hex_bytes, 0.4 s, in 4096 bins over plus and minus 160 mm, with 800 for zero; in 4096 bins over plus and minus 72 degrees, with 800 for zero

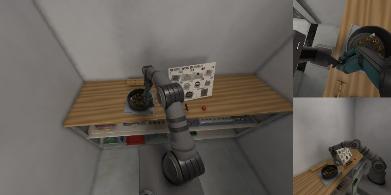R 36 551 427, 56 59 -58, -68 73 8, 0, tips 12 33 104, 20 45 105, 5 46 104. Base. Camera 694, 0 76 65, 100 0 0

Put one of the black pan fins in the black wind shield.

7A489E7376F56C1548FFF800800800800800800800800800800800800
